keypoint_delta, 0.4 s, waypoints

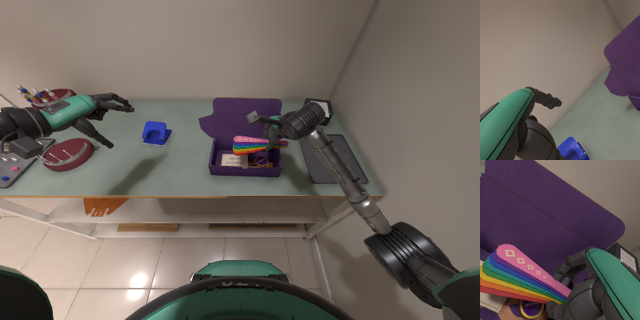R 95 396 381, -13 99 7, 5 -6 100, 27, tips 15 25 124, 24 68 126, 7 66 125, -10 43 56, -22 42 51. L -336 292 347, 24 87 44, -39 50 -77, 96, tips 15 13 123, 23 -101 126, 6 -107 125, -10 -40 66, -22 -39 60. Base. Head 0 46. Camera 1303, 0 79 61, 100 0 0

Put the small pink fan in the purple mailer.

R449560508499499515498501485t502518495i500492499m499493498r500500500l501500500 L500500500500500500500500500t500500500i500496498m500500501r500500500l500500500 B500500500 E500500
